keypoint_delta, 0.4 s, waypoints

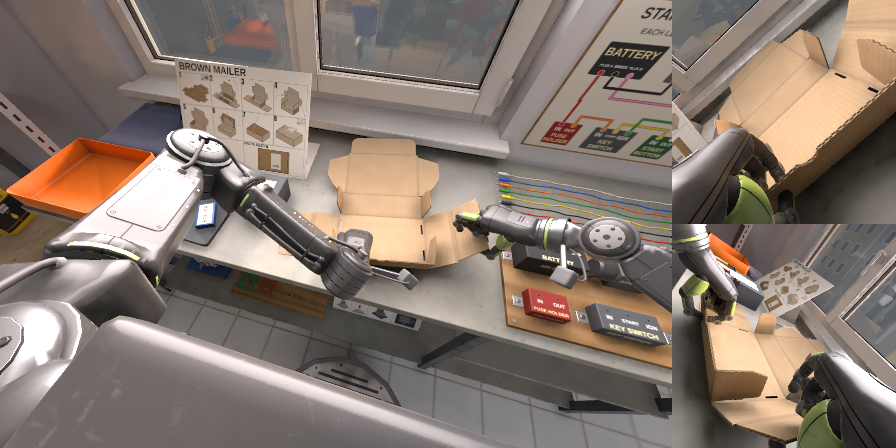R 296 495 308, -26 95 19, -68 -32 66, 30, tips 16 16 107, 16 78 107, 6 44 74, -10 40 66, -21 39 59. L 57 560 293, 2 99 11, -21 11 -97, 0, tips 18 -35 106, 20 -50 107, 6 -45 63, -10 -42 57, -21 -41 51. Base. Head 16 54. Camera 595, 0 81 58, 100 0 0

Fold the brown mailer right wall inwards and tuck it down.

R442470512516500501509509481t500501500i500500500m500500500r500500500l500500500 L500501500500500498500500498t501486492i502511492m500500500r500500500l501501501
